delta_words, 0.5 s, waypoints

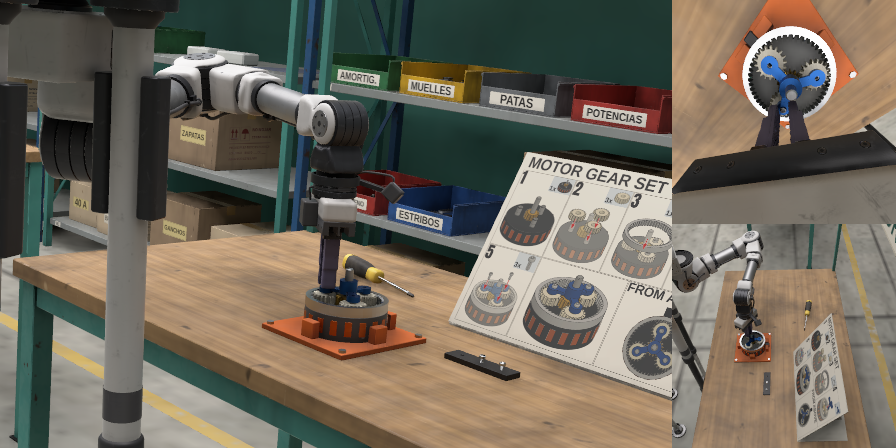R 20 383 1571, 0 100 0, 18 -1 -98, 14. Base. Camera 464, 2 19 98, 100 -9 0

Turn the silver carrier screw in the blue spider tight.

R right 0 ccw 68 B500500500
